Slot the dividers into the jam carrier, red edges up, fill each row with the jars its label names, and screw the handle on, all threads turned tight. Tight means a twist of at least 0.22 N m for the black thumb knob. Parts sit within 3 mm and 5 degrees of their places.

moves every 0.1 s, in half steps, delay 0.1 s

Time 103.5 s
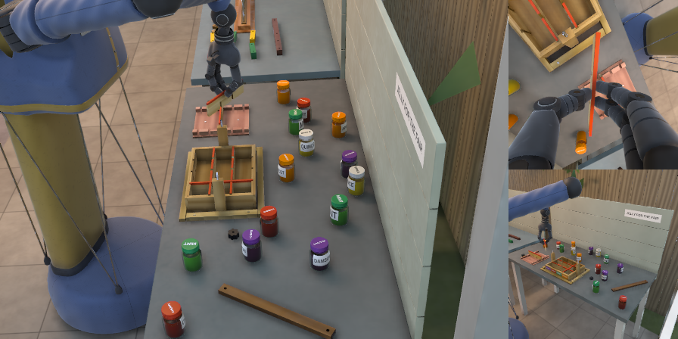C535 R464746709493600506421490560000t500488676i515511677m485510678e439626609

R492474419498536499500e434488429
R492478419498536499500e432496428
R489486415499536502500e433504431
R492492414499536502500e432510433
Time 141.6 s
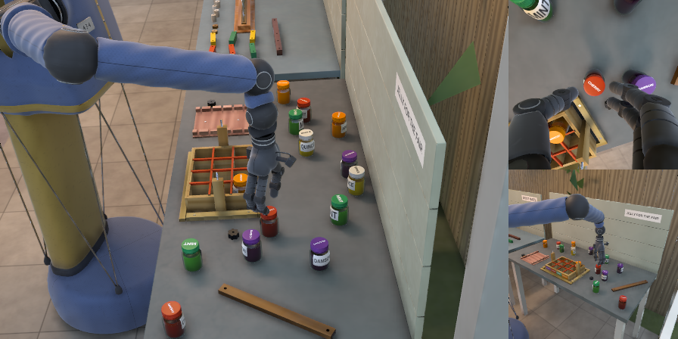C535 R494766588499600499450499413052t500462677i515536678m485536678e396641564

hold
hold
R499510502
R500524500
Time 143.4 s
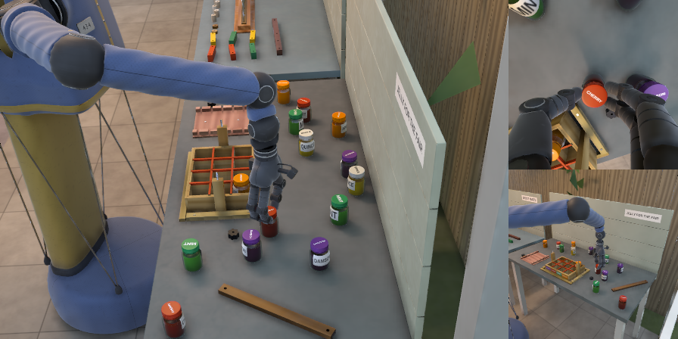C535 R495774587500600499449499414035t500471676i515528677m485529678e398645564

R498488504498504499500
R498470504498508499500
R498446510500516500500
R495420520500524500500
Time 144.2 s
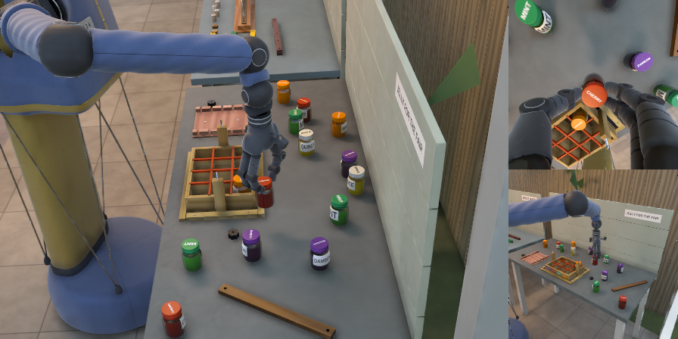C535 R493753597500600498428499431035t500470676i515528677m485529678e394638564

R476464597502534501500e513460519
R476478602500534500500e518464522
R473490604499534502500e523484517
R473496604502534501500e529498518
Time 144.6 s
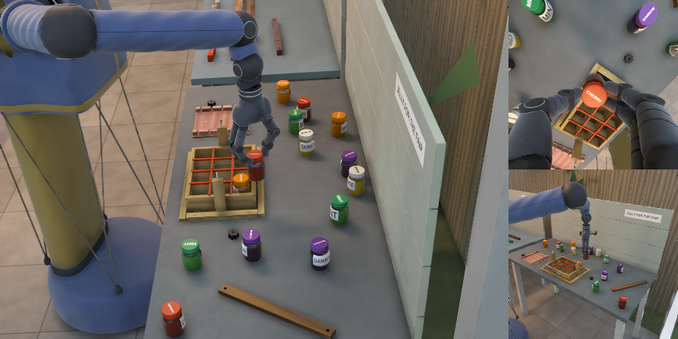C535 R487746618500600498412499452035t500470676i515528677m485529678e396629567

R474502603502534501500e530502516
R475506605502534501500e538504522
R476512603502534501500e541488530
R475520599502534501500e544478538
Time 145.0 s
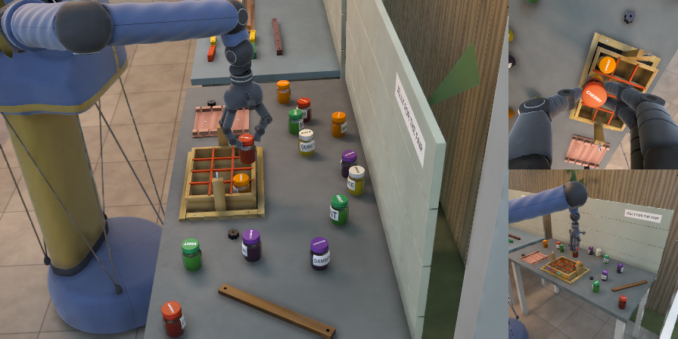C535 R481747640500600498403500477035t500470676i515528677m485529678e403629572

R477530582502530501500e541496530
R485538555502524501500e534520518
R491536529502518501500e520524505
R495526511502510501500
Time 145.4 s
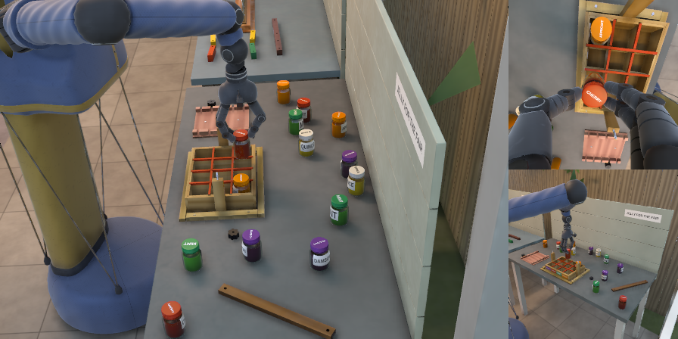C535 R477754655499600499400499498035t500470676i515528677m485529678e412628579

R498510504500504500500
hold
hold
hold
hold
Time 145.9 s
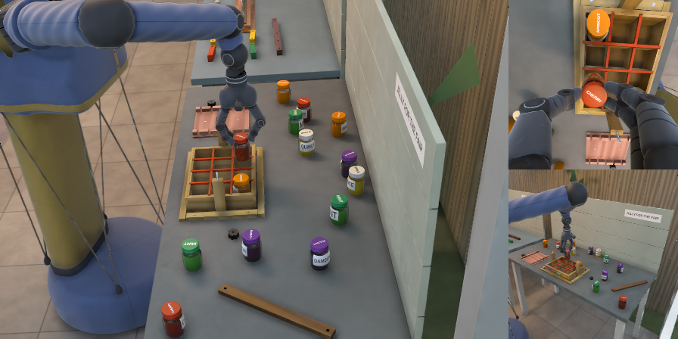C535 R477757656499600499400499501035t500470676i515528677m485529678e414630580

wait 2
R497512501
R496528500501500498500
R497538501
R499542502
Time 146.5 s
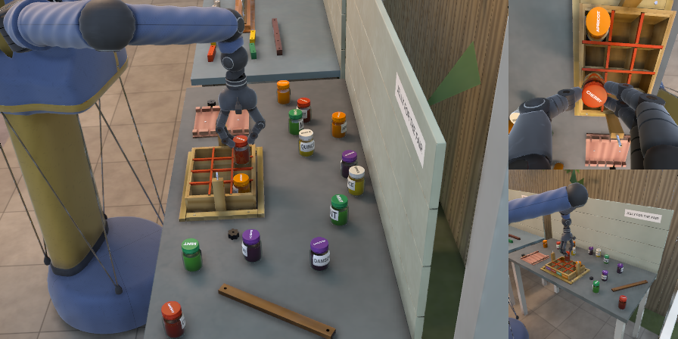C535 R477760655499600499400499501035t500470676i515528677m485529678e414632579

R499544502
R499542502e509522500
R499530502
R498518504t500510498i500494499m500492498
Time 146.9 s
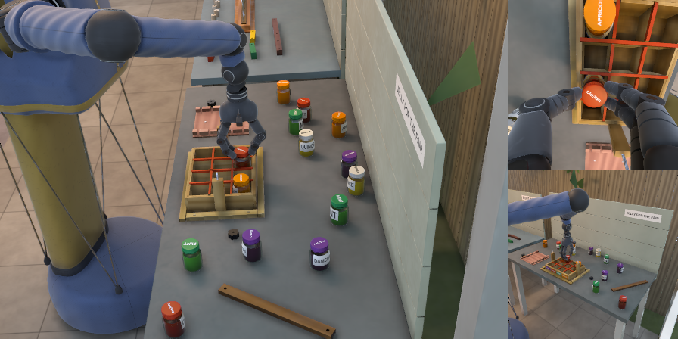C535 R477770655500600499400500501035t500470676i515528677m485529678e416638579

Rt500503499i500498499m500497499
R499500502t500499500i500501500m500501500
Rt500498500i500502500m500502500
Rt500498500i500503500m500502500
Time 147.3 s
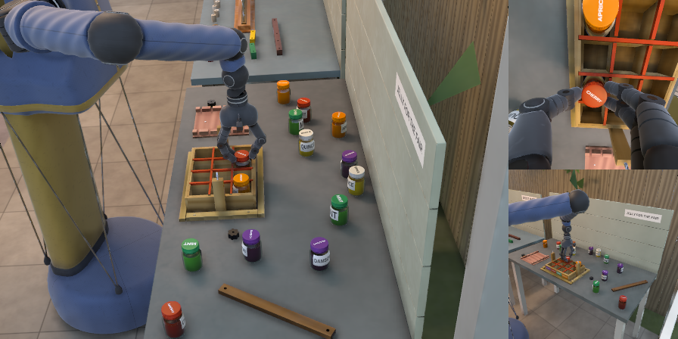C535 R477772655500600499400500501038t500469676i515529678m485530678e417640579

Ri500502500
Rm500501500
Rt500499500i500501500
Rt500499500
Rt500499500i500501500
hold
R498496504
R499480502
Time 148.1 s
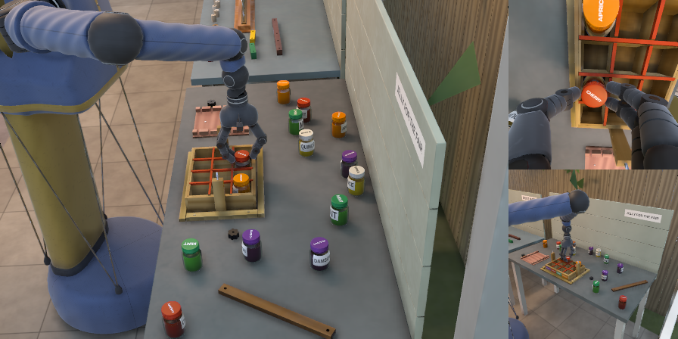C535 R477773655500600499400500501043t500466677i515532678m485532678e417640579

R498462499t500496500i500505500m500504500
R499448484
R502442463
R505448434e450470474
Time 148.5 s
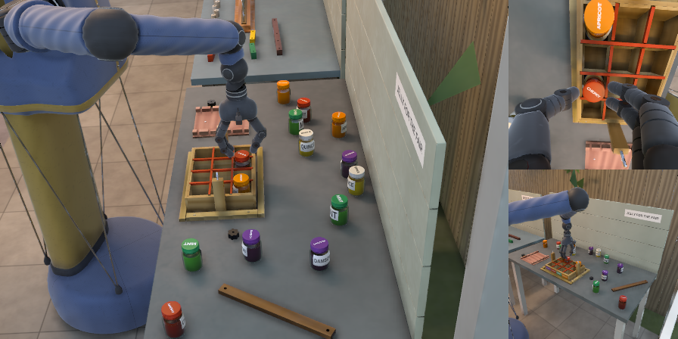C535 R477765653500600499400500501049t500464677i515535678m485535678e414636578

R504462411t500499500e442478468
R503474400e438494462
R503482395e442502464
R505488396e446502468
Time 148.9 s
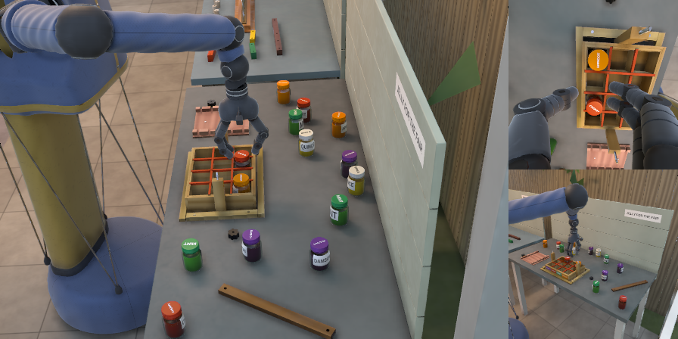C535 R478757635500600500400500501052t500462677i515537678m485536678e401632570

R505492396e453502473
R503494395e457504478
R505496396e461506479
R503500395e466510482
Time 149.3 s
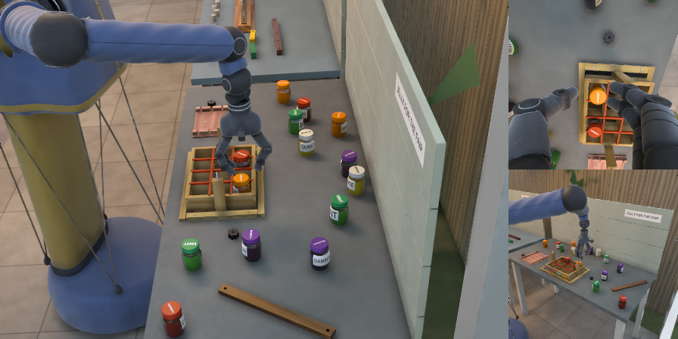C535 R480755611500600500400500501052t500462677i515537678m485536678e390632563

R505502396e472510485
R503506395e476510486
R503508395
R505514396
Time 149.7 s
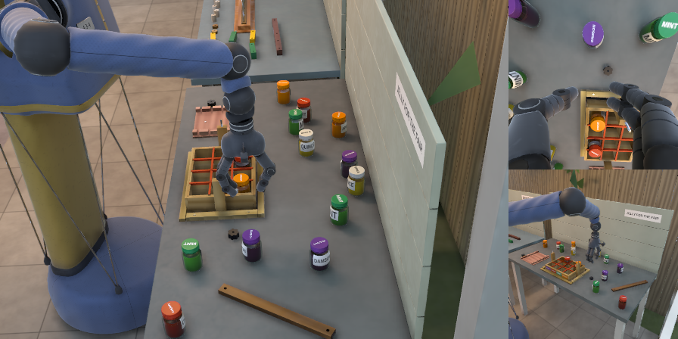C535 R481756588499600500400499501052t500462677i515537678m485536678e383634559

R504524402
R504534427
R502538454
R500530480e508508502
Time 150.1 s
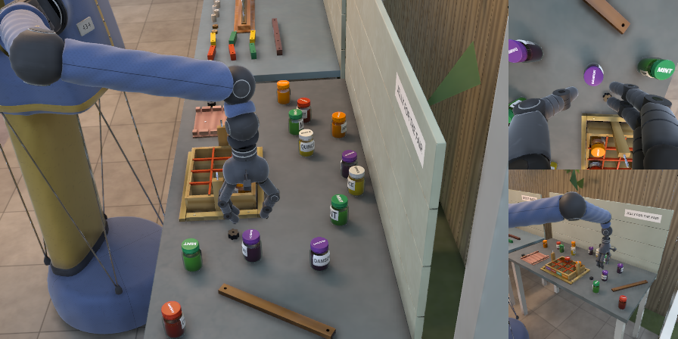C535 R483761567499600500400499501052t500462677i515537678m485536678e381638557

R497518496e505500503
Re504504502
R498500504
hold
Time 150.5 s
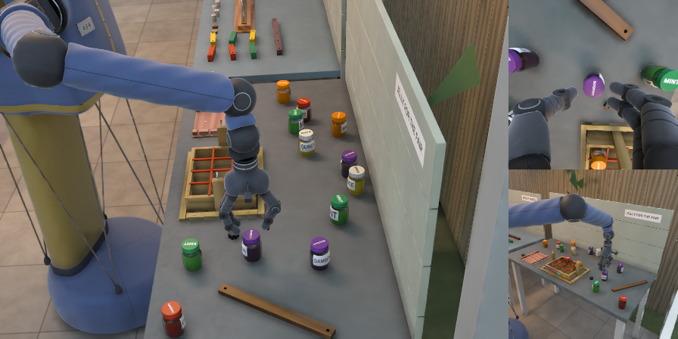C535 R483766564499600499400499501052t500462677i515537678m485536678e382640557

hold
R499510502e500520496
R499522502e502540492
R499532502e505540494
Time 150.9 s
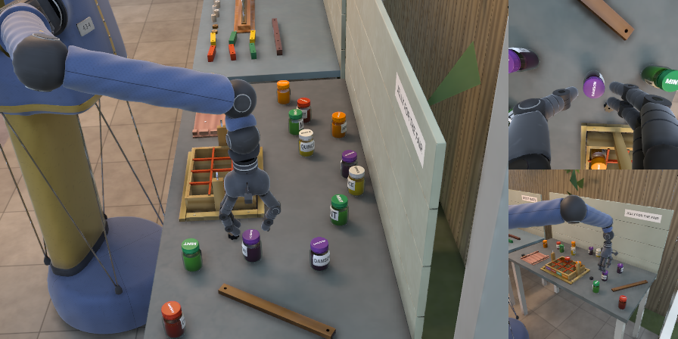C535 R483767564499600499400499501052t500462677i515537678m485536678e382641557

R498532504t500504500i500496500m500496500
R498524504t500505500m500495500
R497514501t500505500i500496500m500495500
Rt500504500i500496500m500496500
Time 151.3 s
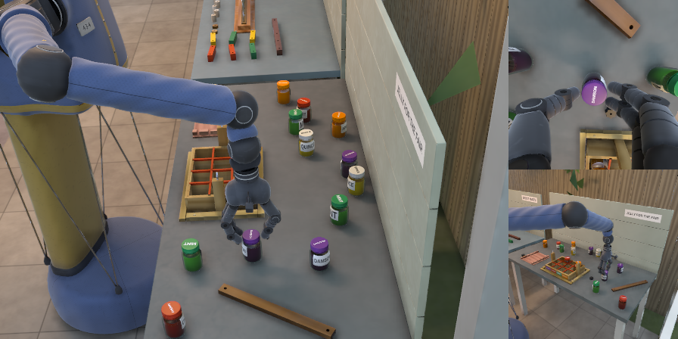C535 R483774564499600499400499501045t500466677i515534678m485533678e383647556

Rt500503499i500498500
Rt500507498i500495499m500494499
Rt500512496i500492498m500491497
Rt500513497i500491498m500489497
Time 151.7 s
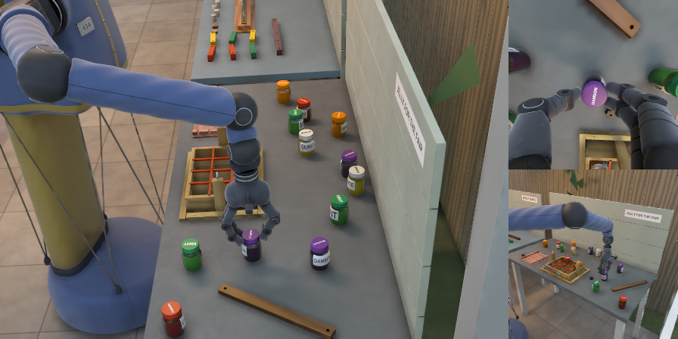C535 R483774564500600499400500501037t500470676i515530677m485530678e382648556

Rt500510498i500493499m500490498
Rt500508498i500495499m500492498
hold
hold
R500478504
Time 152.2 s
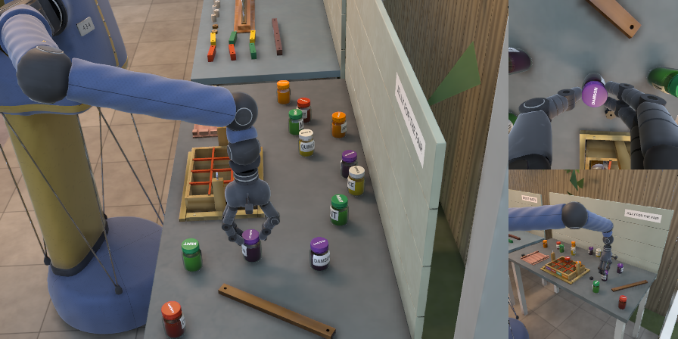C535 R483774564500600499400500501036t500470676i515529677m485529678e382648556

R499456511
R497432530i500494499
R497420549e493460506
R499424572t500510497i500493498m500491497
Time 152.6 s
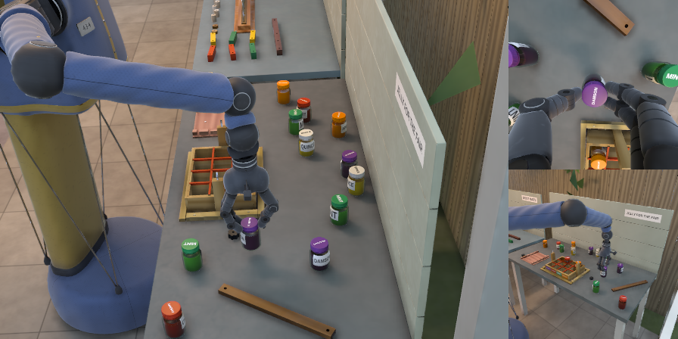C535 R483764568500600499400500501036t500470676i515529678m485529678e381644556

R497436591t500511497i500492498m500489497
R494452601t500512497
R494464606t500513496i500491498m500488497e522478515
R495472608e529478518
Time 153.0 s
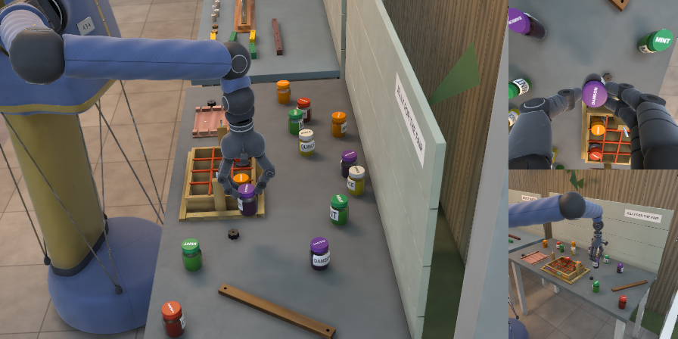C535 R482752587500600499400500501036t500471676i515529677m485529678e381637558

R496476611e532484517
R495484610e535488519
R495488610e539492521
R495488610e544490525
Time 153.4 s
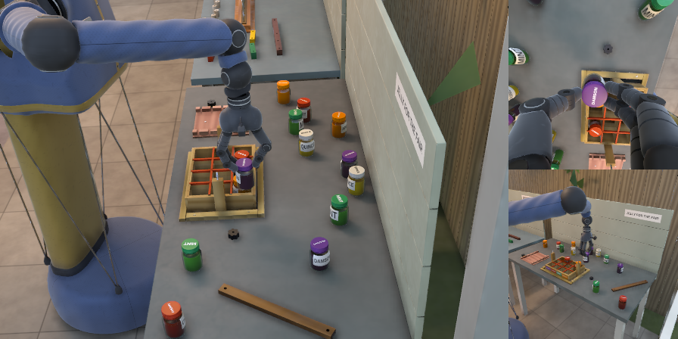C535 R480748611500600499400500501035t500471676i515528678m485529678e387633562

R496488613e548472534
R496490613e552454544
R495492610e551466542
R495494610e551484537
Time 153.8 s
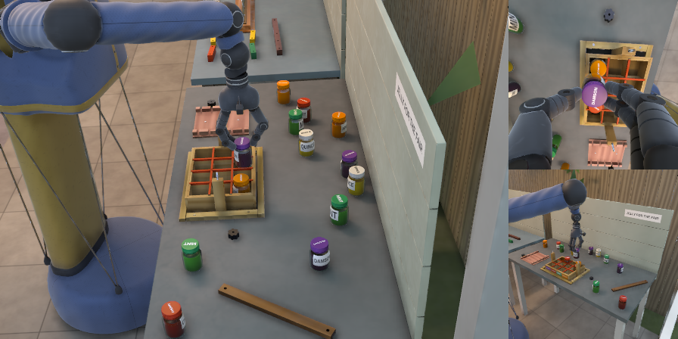C535 R479746635500600498400500501035t500471676i515528678m485529678e398626570

R495496610e556492542
R495498610e558494545
R494500608e559494548
R495506590
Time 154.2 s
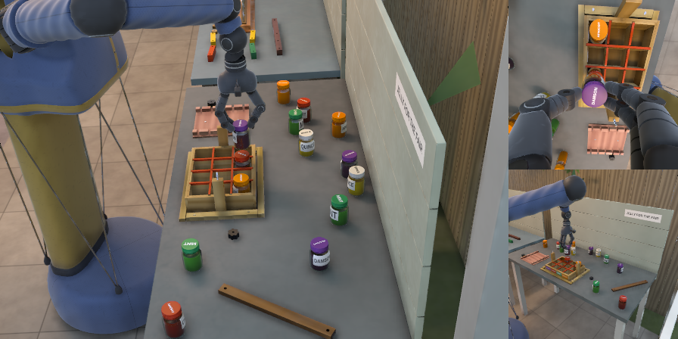C535 R478745659500600499400500501035t500471676i515528678m485529678e411623580

R497514567
R497516539
R499512515
R498506504
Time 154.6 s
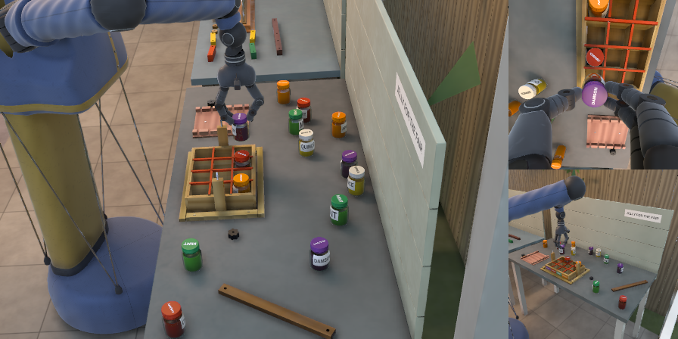C535 R477748671500600499400500501035t500471676i515528678m485529678e420624588

hold
hold
R498498504
hold
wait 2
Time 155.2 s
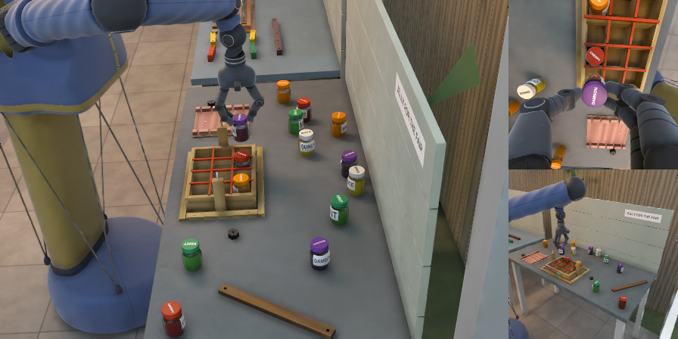C535 R477749671500600499400500501035t500471676i515528678m485529678e420625588

hold
R499518502
R499538502
R500550500e513530500
R500550500e512528499
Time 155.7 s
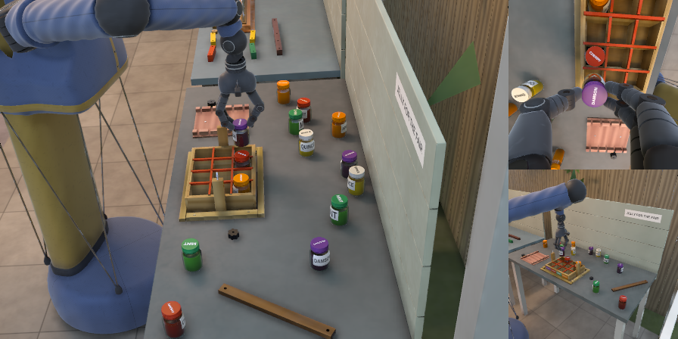C535 R477755671500600499400500501035t500471676i515528678m485529678e422628588

R499548502e512530499
R499546502e512530499
R498546504e512532499
R498544504e511530501
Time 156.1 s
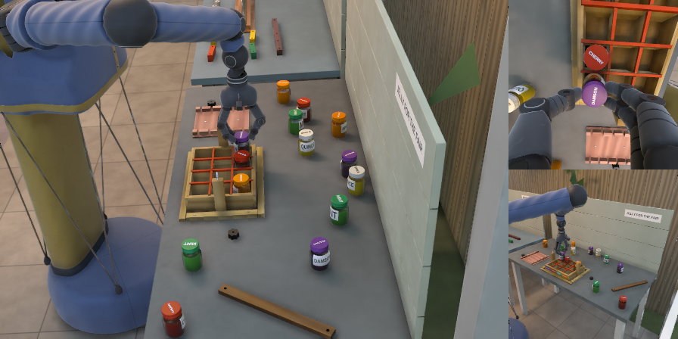C535 R477766671500600499400500501035t500471676i515528678m485529678e425634588

R496532503e508522502
R499518502t500509498i500493498m500491498e504514500
Rt500503499i500498499m500497499e501506498
Rt500499500i500501500m500501500
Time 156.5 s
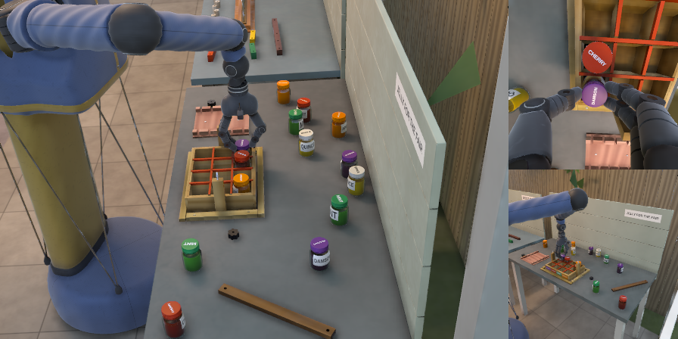C535 R477773671500600499400500501036t500470676i515528678m485529678e427639588

R497500501t500498500i500502500m500502500
Rt500498500i500503500m500503500
Ri500502500m500502500
hold
Rt500499500
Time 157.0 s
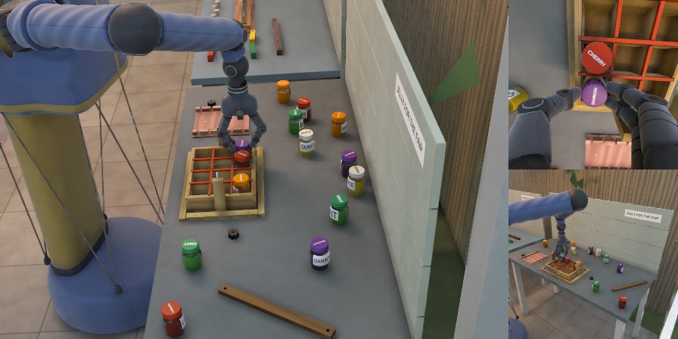C535 R477773671500600499400500501042t500467676i515532678m485532678e426639588

hold
Rt500499500i500501500
hold
R499496502
R499480502
R498460499t500496500i500504500m500504500
R493440486
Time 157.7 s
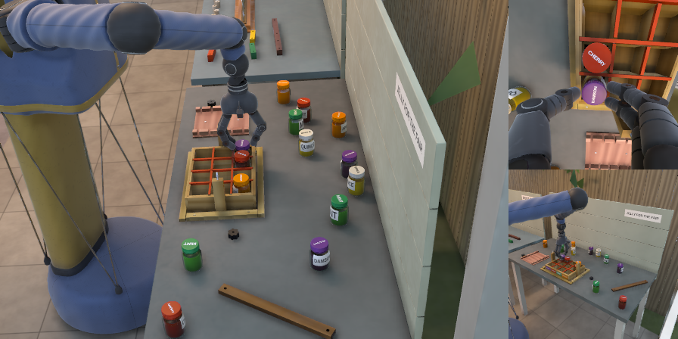C535 R477770670500600499400500501044t500466676i515533678m485532678e426638588

R489428468e455454474
R479436441e436460459
R473450417t500499500e420474445
R468468403e412488439
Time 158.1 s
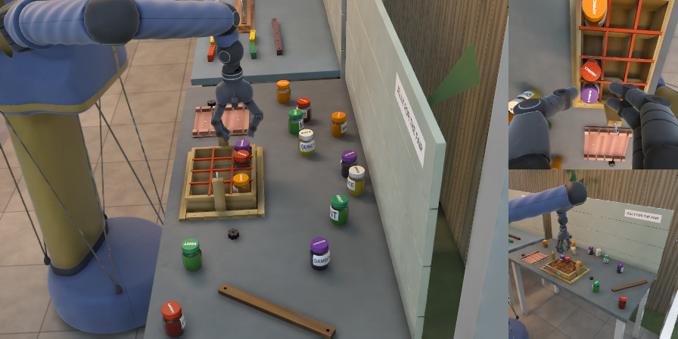C535 R474756660500600499400500501051t500463676i515536678m485536678e416630582

R465478400e411498440
R465488400e414508444
R466492398e414510448
R466498398e416510454
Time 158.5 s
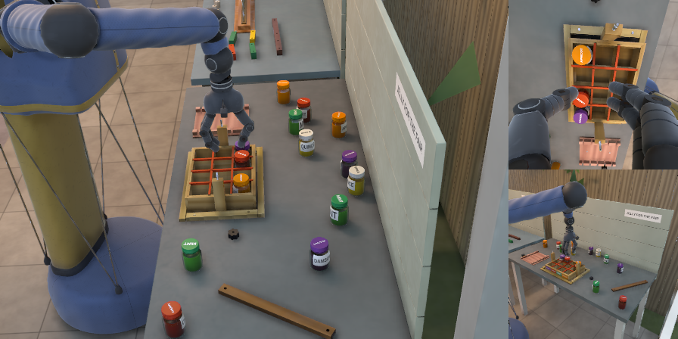C535 R467752637500600500400500501052t500462676i515536678m485536678e397629568

R466500398e418512459
R466502398e419518462
R466504398e418522463
R466504398e421520470
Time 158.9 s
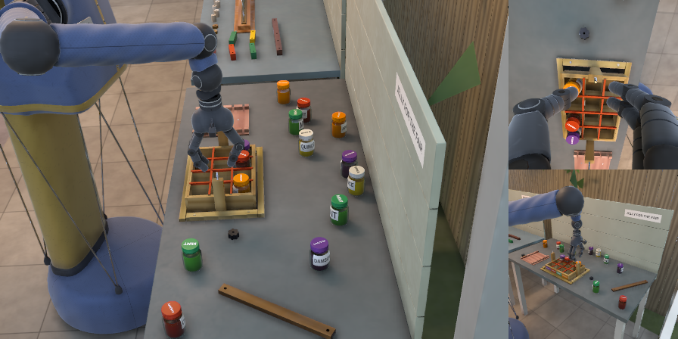C535 R460752614500600500400500501052t500462676i515536678m485536678e377632558

R466504398e424520473
R464504399e427522477
R466506398e434526480
R466510398e437524484
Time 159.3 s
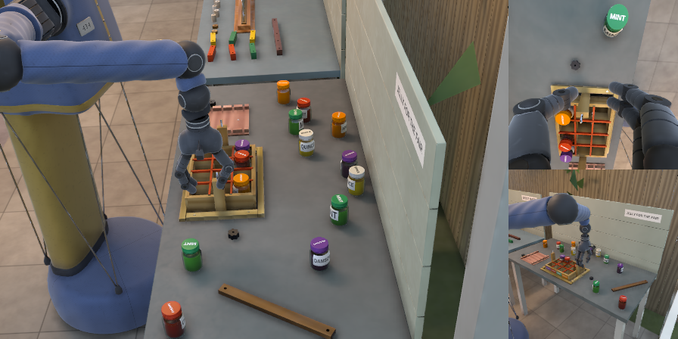C535 R453753590500600500400500501052t500462676i515536678m485536678e360637551

R466514398
R467518401
R467526405
R475536426497500501500e470520493
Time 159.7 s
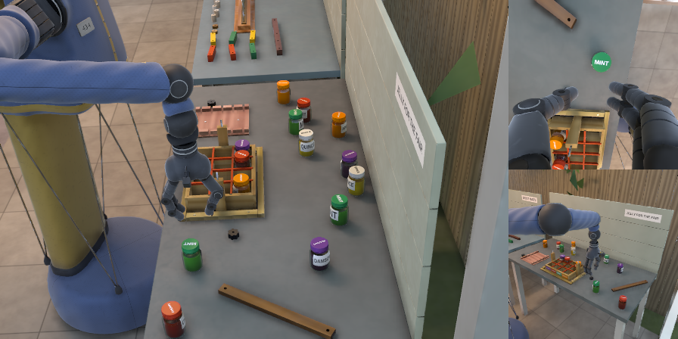C535 R447757567500600500400500501052t500462676i515536678m485536678e346643547

R483540452
R492530479
R497518496
R499506502
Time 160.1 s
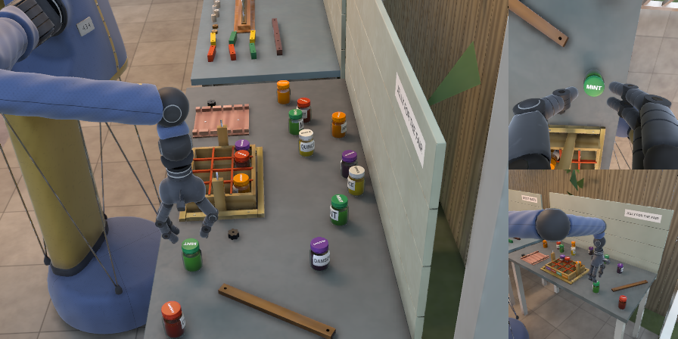C535 R444765558499600500400499501052t500462676i515536678m485536678e342647546

hold
hold
hold
R498510504
R498524504
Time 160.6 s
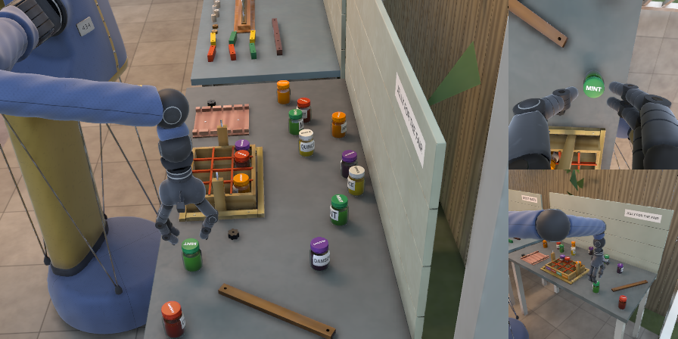C535 R444766558499600499400499501052t500462676i515536678m485536678e342647546

R499530502
R497530501t500504500i500496500m500496500
R497524501t500505500m500495500
R497516501t500505500i500496500m500495500
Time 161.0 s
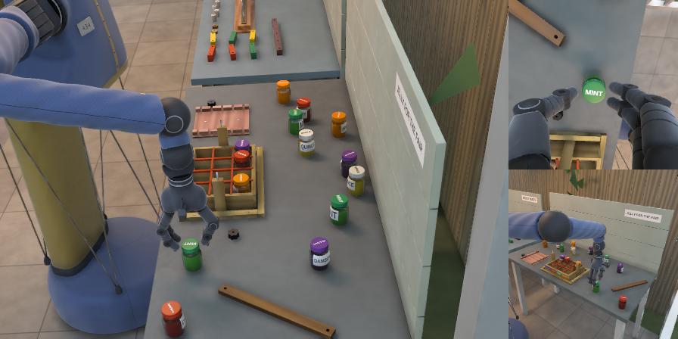C535 R444772558499600499400499501050t500463677i515536678m485536678e343650545

Rt500501500i500500501m500499500
R499500502t500504499i500497500m500497499
Rt500508498i500494499m500494499
Rt500512497i500490498m500491498
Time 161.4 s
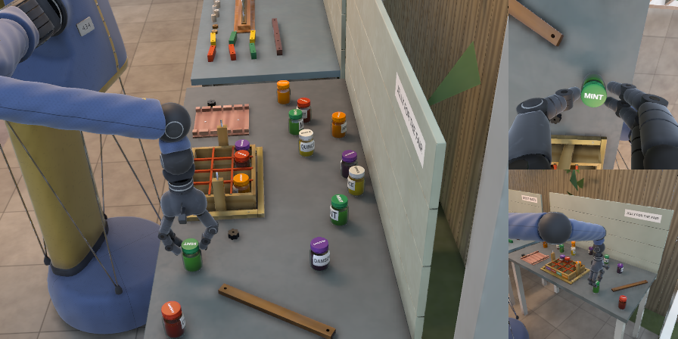C535 R444774558499600499400499501042t500467676i515533678m485531678e344650545

Rt500512497i500491498m500490498
Rt500510497
Rt500508498i500495499m500492498
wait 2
R498480504
R500458504
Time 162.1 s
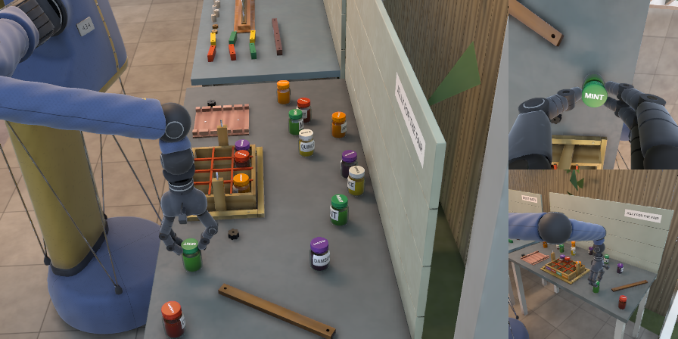C535 R444774558499600499400499501036t500470676i515529678m485529678e344650545

R504432511t500509498i500494499
R507414519
R513406533t500510497i500493498m500490498
R518408546t500512496i500492497m500489497
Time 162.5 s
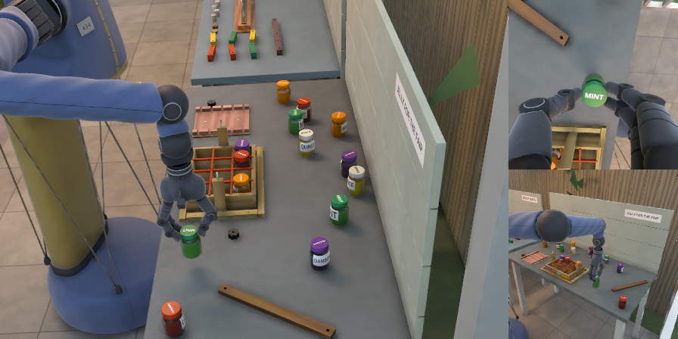C535 R444761559500600499400500501036t500470676i515529678m485529678e341648545

R525418560i500491497e526458510
R528428568i500492498
R531438579
R535448585e551446519
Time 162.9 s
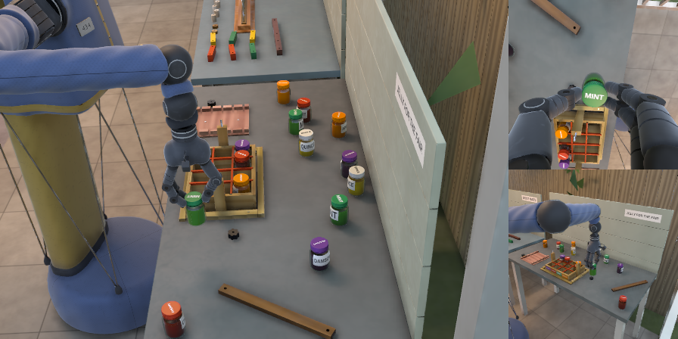C535 R449743571500600499400500501036t500471676i515528677m485529678e346639548

R535458590e558434527
R536464592e559448525
R536472592e561464524
R538478593e563470525
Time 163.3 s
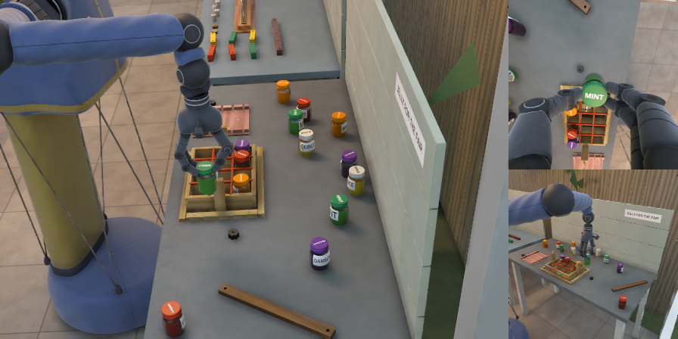C535 R457734591499600499400499501036t500471676i515528678m485529678e359627553

R539482596e566472529
R537486595e568476530
R539492596e571478533
R539498596
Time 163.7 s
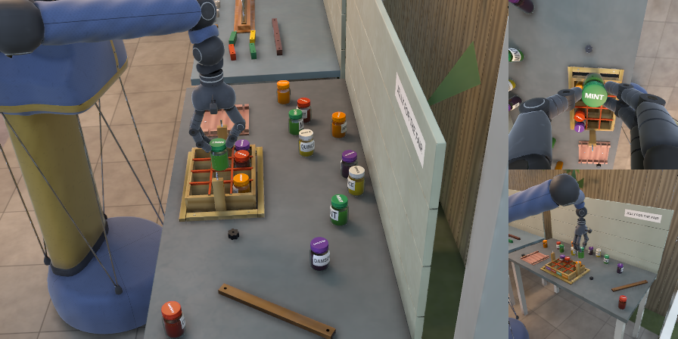C535 R465730611499600499400499501036t500471676i515528678m485529678e374620560

R537510595
R535526590
R530546576e568514530
R522562557e556522522
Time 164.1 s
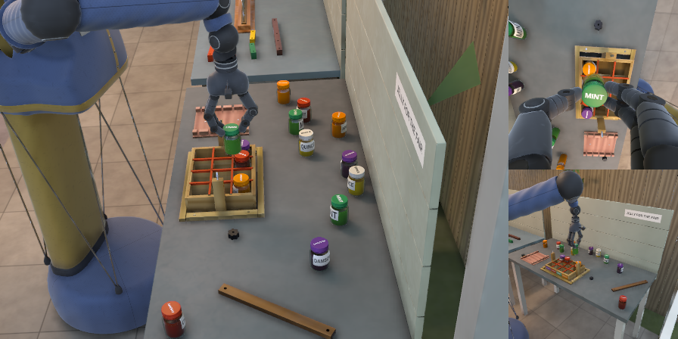C535 R474733632499600499400499501036t500471676i515528678m485529678e391619569

R511564534e538530509
R503554512e521532499
R498536504e507524494
R499518502e501516494
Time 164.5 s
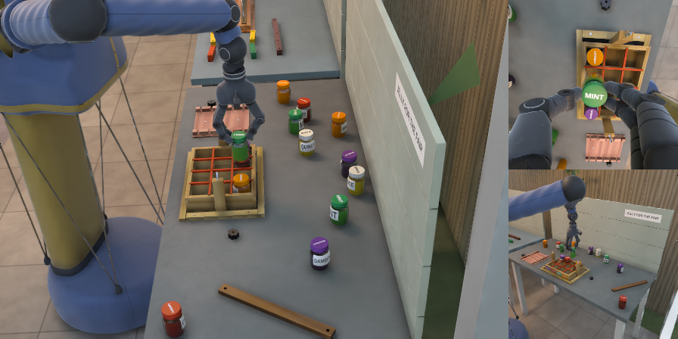C535 R477747640499600499400499501036t500471676i515528678m485529678e401624573

Re499504497
R498498504
R496498503
hold
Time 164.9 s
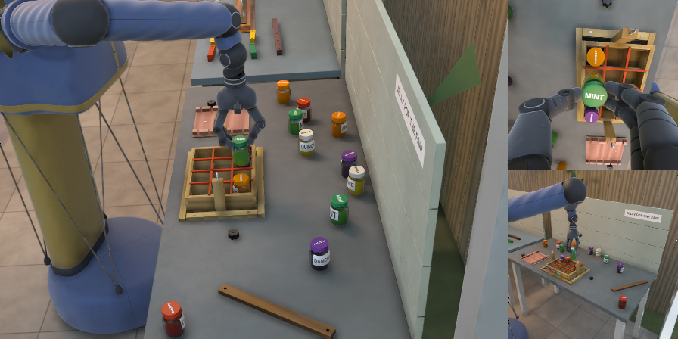C535 R477749640499600499400499501036t500471676i515528678m485529678e402625573

hold
hold
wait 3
R499516502
R500538504
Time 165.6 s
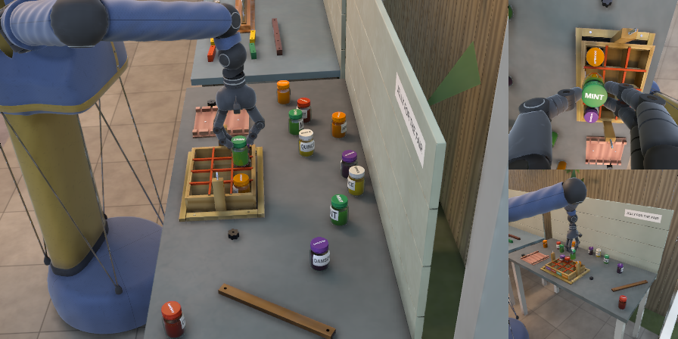C535 R477749640499600499400499501036t500471676i515528678m485529678e401625572

R498550504
R498550504
R499548502e512524499
R499546502
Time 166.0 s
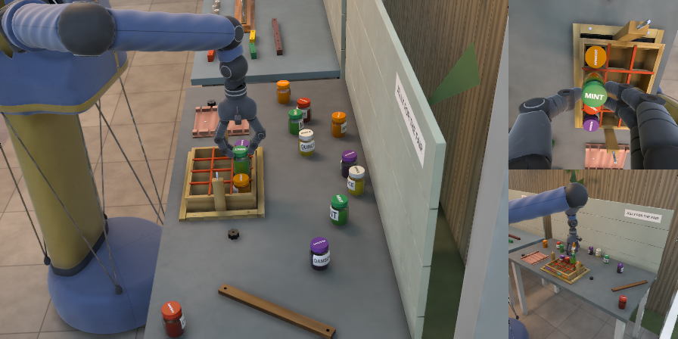C535 R477759640499600499400499501036t500471676i515528678m485529678e405631572

R499544502
R498542504
R497530501
R497518501t500509498i500494499m500491498
